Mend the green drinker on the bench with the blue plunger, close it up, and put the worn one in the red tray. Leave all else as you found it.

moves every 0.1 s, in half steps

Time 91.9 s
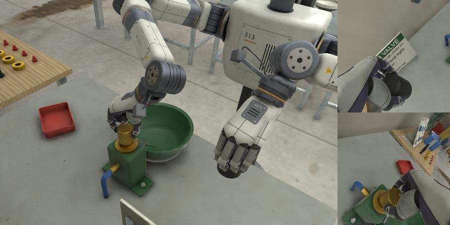C541 R478631382500600500406500534023t516521625i515574625m507543574r490540566l478539559e478565453 L540609345500600500572500569048t515487625i521425625m504424626r487432622l472430610e639577346

R501498502500384500500m500500497l501501497
R500498500500382500500t502541484i506462484m500500497r500500497e457504600
R498498501500384500500t501536487i506466487m500500497r500500497l500500498
R499498503498384501500t500529491i504473491m500500497l500500498e465526598
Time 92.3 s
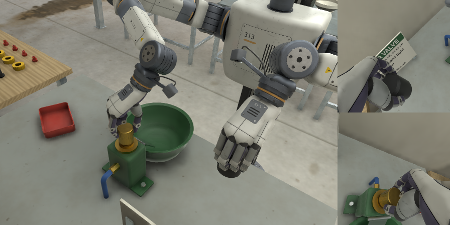C541 R478631382500600501417501444021t517521624i515572625m507543569r490540562l479540556e469566472 L540609345500600500572500569048t515487625i521425625m504424626r487432622l472430610e639577346

R498500501497392499500t499521494i503480495m500500497r500500497l500500498
R496498501497402499500t498516496i503485497m500500497l500501498
R496498501497412499500t497510498i502490499m500500497r500501497l500501498
R496500501498416501500t497507499i502492499m500500497l500501498
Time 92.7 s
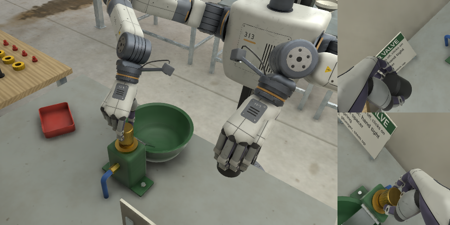C541 R478631382500600501475501403022t517521624i515573625m507544566r490540559l478541553e464573486 L540609345500600500572500569048t515487625i521425625m504424626r487432622l472430610e639577346

R496500499498418501500t496509498i501491498m500501498r500501498l500501498
R496498499499418498500t497513497i502487497r500501499e489554493
R496498499499414498500t498520495i502481495m500501499e489574480
R496500499499408498500t499527492i503474492r500501499e494588456
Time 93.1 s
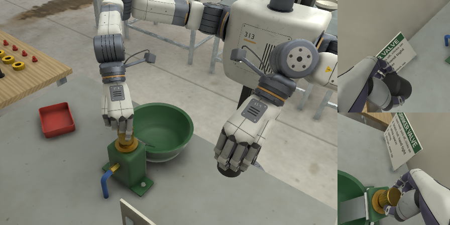C541 R478631382499600500533501406023t516520624i516572625m507544564r490541557l478542551e462584485 L540609345500600500572500569048t515487625i521425625m504424626r487432622l472430610e639577346

R496500499499398498500t500531491i503471491r499501499
R497502499501390497500
R499502498502386499500t502529491r500501499
R499502498502384499500t501524493i504475493e538498385
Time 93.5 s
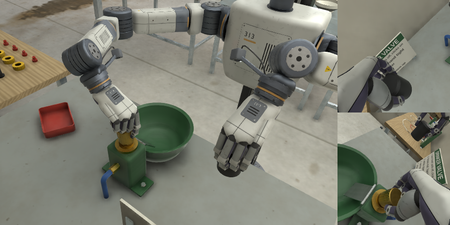C541 R478631382499600500589501455022t515522624i514572625m507545563r490542556l478542551e464593469 L540609345500600500572500569048t515487625i521425625m504424626r487432622l472430610e639576346

R499502498499440498500t500512498i502488498
R499500496499530498500t499500500i500501500r500499500e490490528
R498502501500592500500t499498500i500503500
R499502503500612500500t499497500i499505500
